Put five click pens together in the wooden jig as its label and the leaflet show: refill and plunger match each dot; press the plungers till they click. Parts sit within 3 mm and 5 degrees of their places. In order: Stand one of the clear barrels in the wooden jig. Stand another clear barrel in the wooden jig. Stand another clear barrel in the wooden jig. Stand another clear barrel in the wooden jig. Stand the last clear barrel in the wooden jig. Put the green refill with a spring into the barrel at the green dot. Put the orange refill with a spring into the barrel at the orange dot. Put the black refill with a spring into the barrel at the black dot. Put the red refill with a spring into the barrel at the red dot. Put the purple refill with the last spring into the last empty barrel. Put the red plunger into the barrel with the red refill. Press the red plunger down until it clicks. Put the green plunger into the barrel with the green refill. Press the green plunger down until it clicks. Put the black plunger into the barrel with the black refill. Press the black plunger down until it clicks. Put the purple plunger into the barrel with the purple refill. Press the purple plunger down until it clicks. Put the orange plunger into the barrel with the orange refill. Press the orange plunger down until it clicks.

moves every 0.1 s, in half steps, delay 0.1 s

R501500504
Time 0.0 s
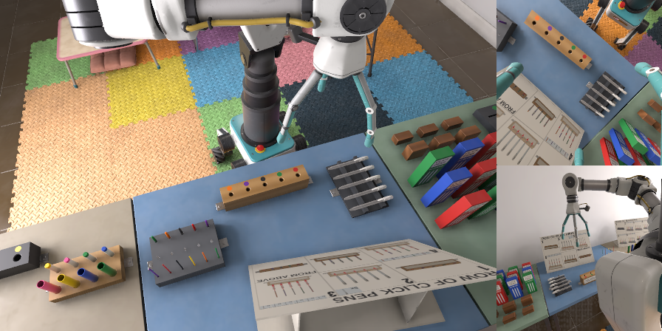C558 R536619353500600500591500542175t500404700i583548700m417548700e449562362

R501498504
R501488504e500496500
R501474504e500488500
R501460504497500499500e499476503
R499448506e500462507
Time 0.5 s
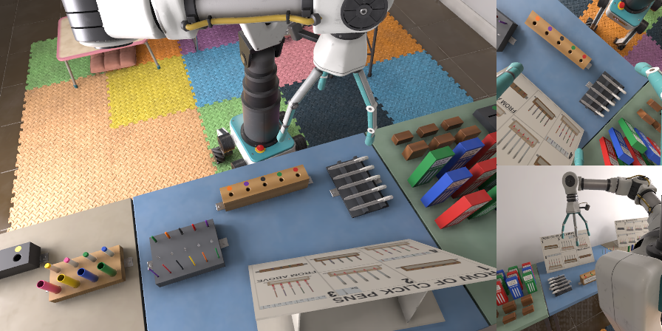C558 R536617353500600500591500542175t500404700i583548700m417548700e449561362

R501440504e503456508
R502430503e507450510
R502436503e506452508
R502440503e504450509
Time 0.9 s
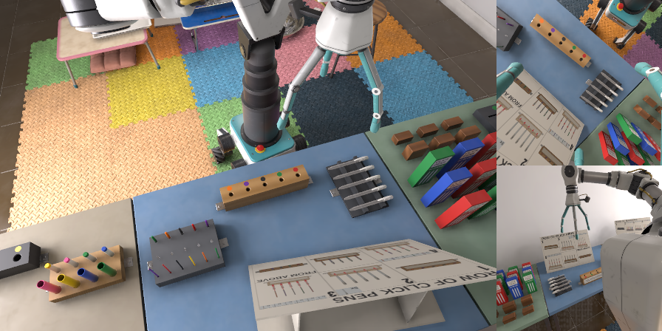C558 R536606354500600499591500542175t500404700i583548700m417548700e449553363

R501450502e501452509
R501454502e501454509
R501458502e502458506
R501454502e502456506
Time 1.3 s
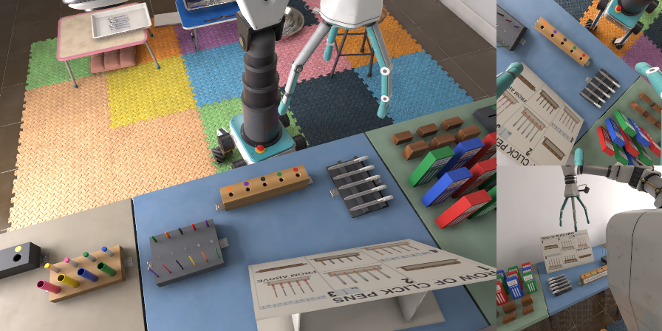C558 R536597354500600499591500542175t500404700i583548700m417548700e450546364

R501454502e501454504
R502448503500500500500e502450506
R501452504e502452503
R502448503e503450505
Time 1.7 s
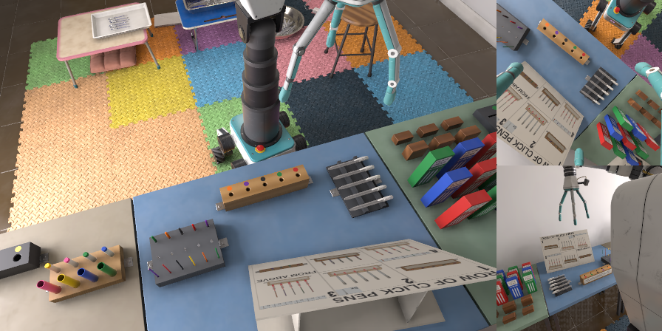C558 R536589354500600499591500542175t500404700i583548700m417548700e450539365

R501452502e502452503
R501450502e502452503
R501452502e501454502
R502452503e503454501
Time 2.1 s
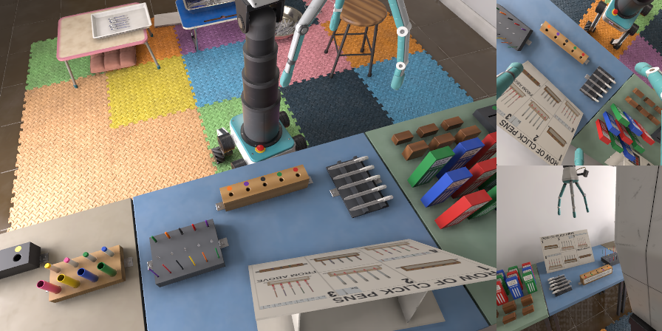C558 R536580353500600500591500542175t500404700i583548700m417548700e451531365

R502452503e503454501
R502452503e503456501
R501460504e502462499
R499474503501500502500e502472496
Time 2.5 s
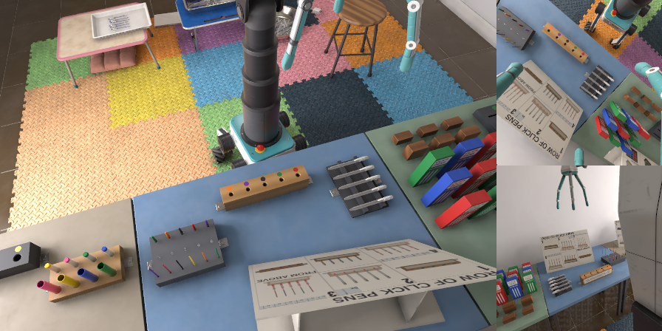C558 R536572353500600500591500542175t500404700i583548700m417548700e451525365

Re502486496
hold
hold
hold
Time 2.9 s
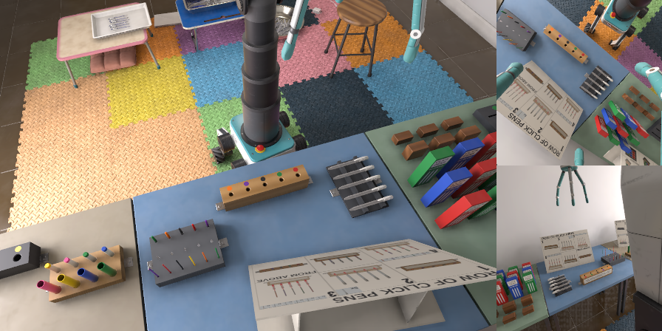C558 R536570353500600500591500542175t500404700i583548700m417548700e452524364

hold
R519498516t500503500i497499500m503499500e511480505
R531498524t500509500i492496500m508496500e518468509
R531498524t500512500i490494500m510494500e518468509
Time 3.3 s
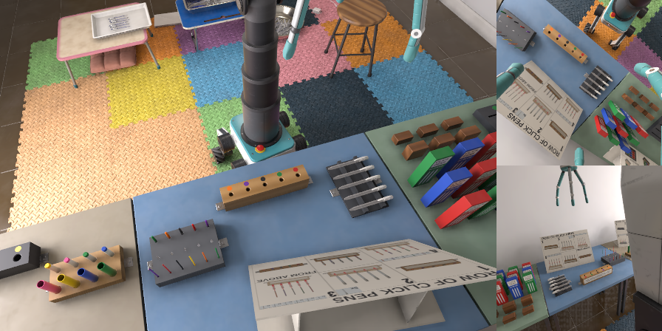C558 R538569355500600500591500542170t500409700i579546700m421546700e453522365

Rt500511500i491494500m509494500
R507498507t500511500i491494500m509494500
Rt500511500i491495500m509495500
Rt500511500i491495500m509495500
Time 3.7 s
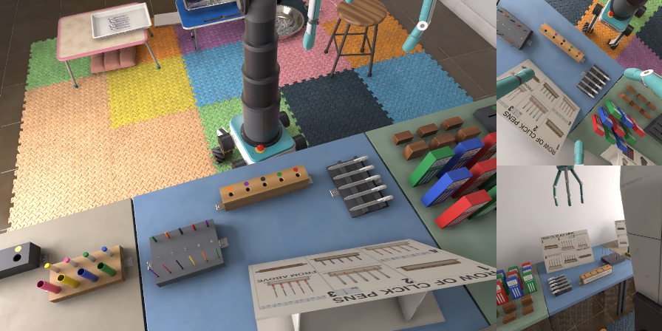C558 R540569356500600500591500542139t500425700i566538700m434538700e455520365

Rt500511500i490495500m510495500
Rt500511500i490495500m510495500
R501502504t500511500i490494500m510494500
R502502506t500511500i490494500m510494500
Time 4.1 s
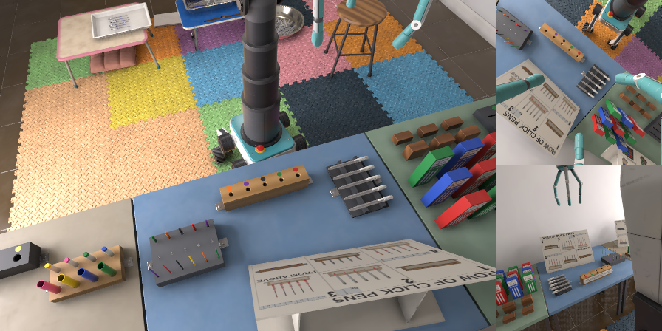C558 R540569356500600500591500542113t500438700i555532700m445532700e455520365

Rt500511500i490494500m510494500
Rt500511500i490494500m510494500
Rt500512500i490494500m510494500
Rt500512500i490494500m510494500
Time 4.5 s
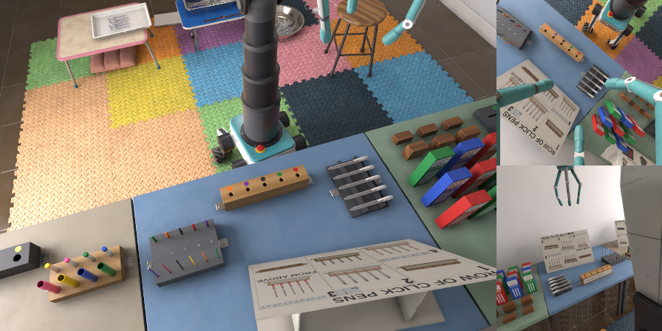C558 R540569356500600500591500542079t500455700i540523700m460523700e455520365

Rt500512500i490494500m510494500
Rt500512500i489494500m511494500
Rt500513500i489494500m511494500
Rt500513500i489494500m511494500
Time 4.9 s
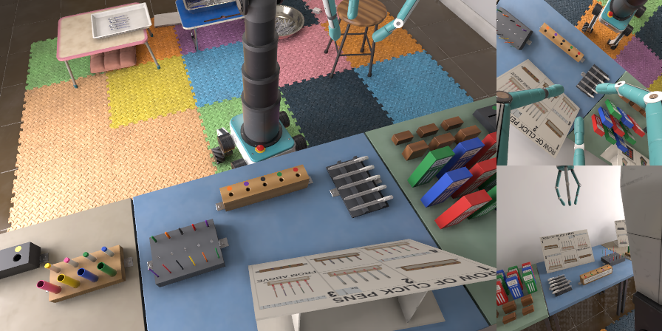C558 R540569356500600500591500542046t500472700i526515700m474515700e455520365

Rt500506500i489493500m511493500
R502504506502500499500t500506500i495497500m505497500
R504510509503500498500t500503499i498498499m502498499
R505518514507498495500t500512497i488493496m512493496
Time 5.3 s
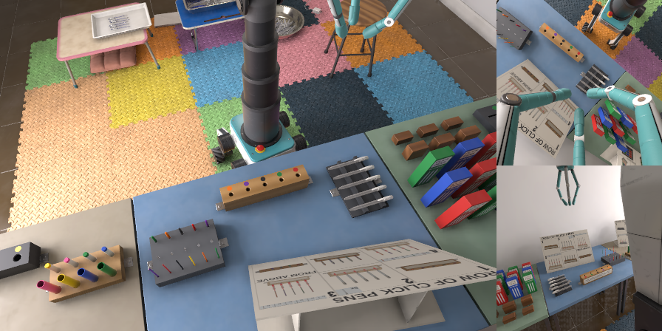C558 R540569357500600501591499542026t500482700i517510700m483510700e455520365

R506524520512496492500t500502499i497498499m503498499
R508532526515496490500t500498501i501501501m499501501
R510538532520496486500
R512544538523496484500t500498501
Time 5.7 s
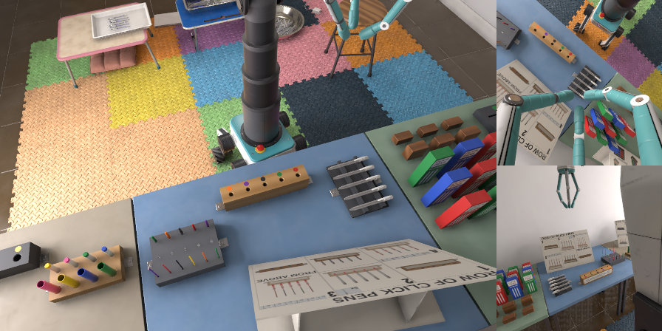C558 R542574361505599509590491543020t500484699i514508699m486508699e452525364

R513548544528494481500
R514548551531494478500
R513548557536496475500
R513546564540498473500e454568497
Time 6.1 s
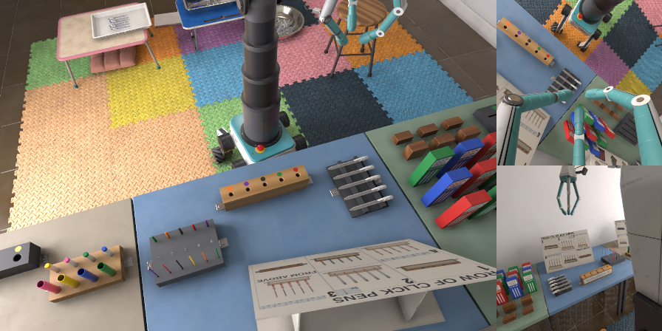C558 R544581368515596523587476544021t500483700i515509699m485509699e449532362

R512544567543502470500e443568503
R510538568544506469500e441576506
R510532568546508468500
R508526568549512466500
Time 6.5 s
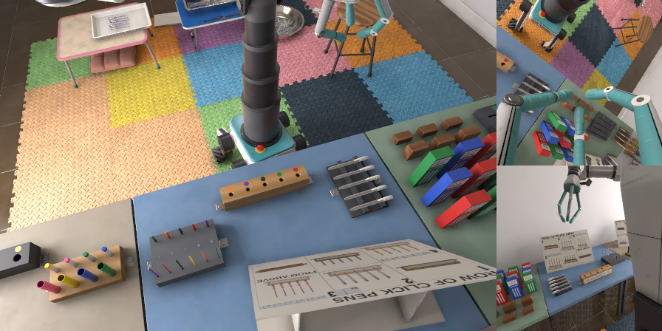C558 R548587382533582548580450532021t500483700i515509699m485509699e438548363

R508518565551516465500
R509510559553520464500
R515500550552526462500
R531492537552532459500e429570542
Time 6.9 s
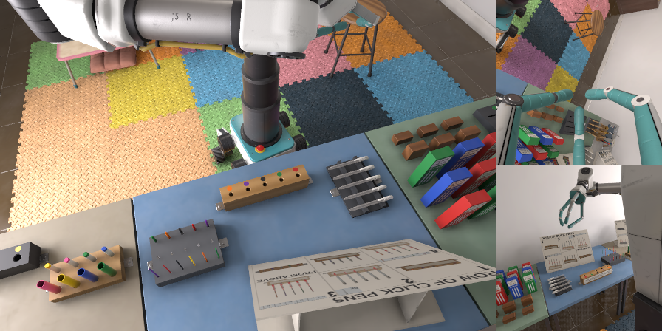C558 R550587393553556564570428506021t500483700i515509699m485509699e427563367

R551484521544540455500e438558540
R574480502533544453500e457550532
R592480485517546454500e484542519
R603480470505548458500e503536508
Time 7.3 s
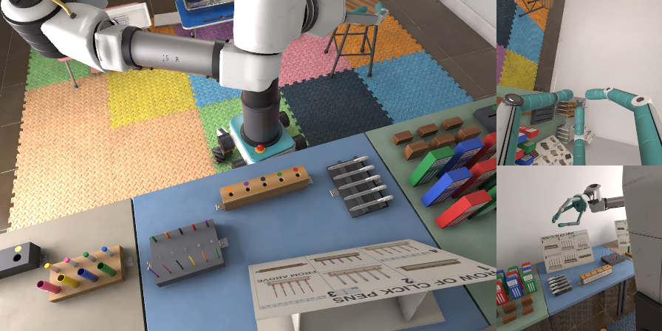C558 R560583394575529559550416478021t500483700i515509699m485509699e420571372

R608484459494548463500e516530499
R607490455487550467500e527526493
R601496452482552474500e532522490
R591504449479554480500e536520489
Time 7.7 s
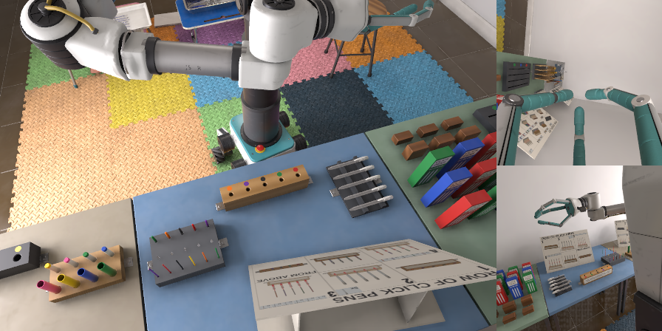C558 R581579384594511532521407470021t500483700i515509699m485509699e425578371

R580514447478554489500
R567524446476554497500
R554534448475552503500e543514488
R542542452475550510500e541514489
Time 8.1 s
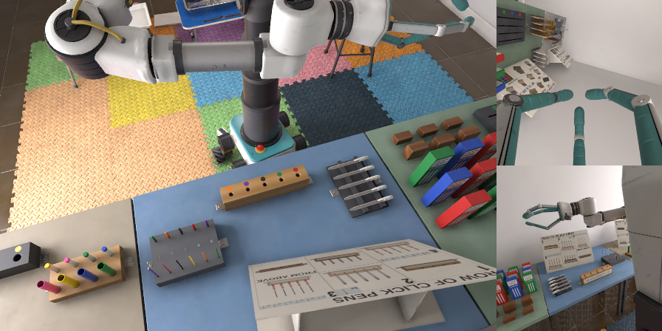C558 R593581374599509505510403477021t500483700i515509699m485509699e430582370

R528554456475548517500e542516490
R514562461475548524500e542512490
R503568466476546529500e542510490
R492572471477542533500e543508492
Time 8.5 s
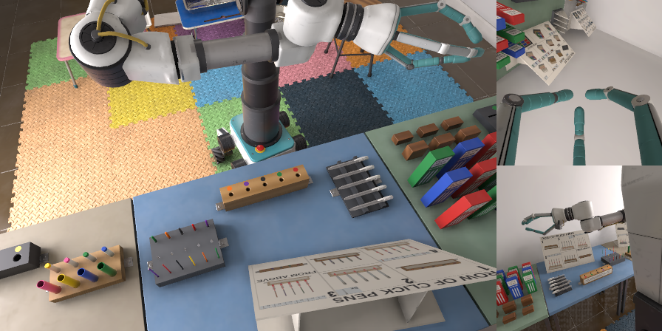C558 R597592363595518473516402489021t500483700i515509699m485509699e440587369

R483574475482540537500e543508492
R475578481488538540500e543506492
R465582485498538540500e544506494
R460586488507538539500
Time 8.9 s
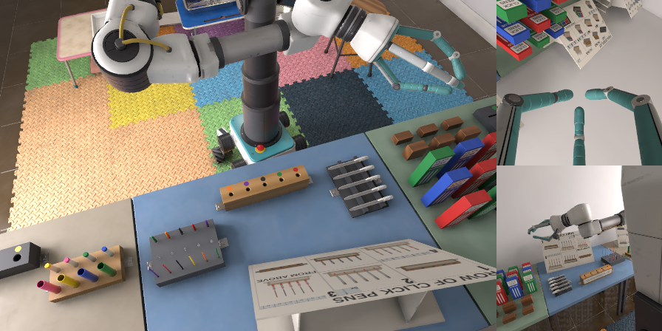C558 R592605357581534452534406491021t500483700i515509699m485509699e447590368

R457588493518540536500
R452590497527544532500
R452590504537548528500e548506496
R449590511543550524500e549504498
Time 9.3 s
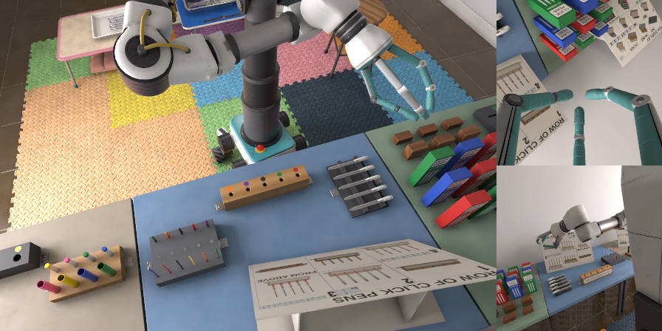C558 R583622356560555442546417469021t500483700i515509699m485509699e455594368

R449584518544552521500e545500495
R450576522541552518500e542502498
R455564526539550514500e538502498
R460554527533546513500e533500499
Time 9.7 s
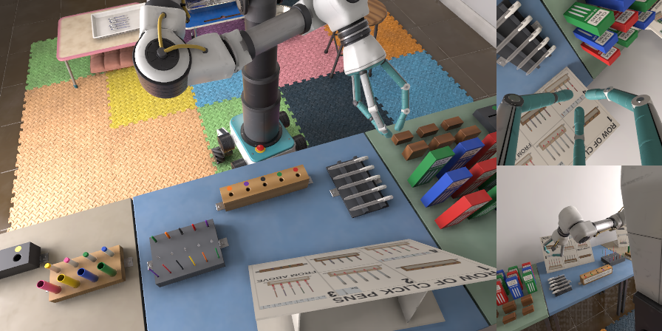C558 R572636358536574443540433438021t500483700i515509699m485509699e462595369

R466544528530540511500e529498500
R470534528522534511500e523498499
R475526524518528509500e519498499
R479520519513522508500e512496496
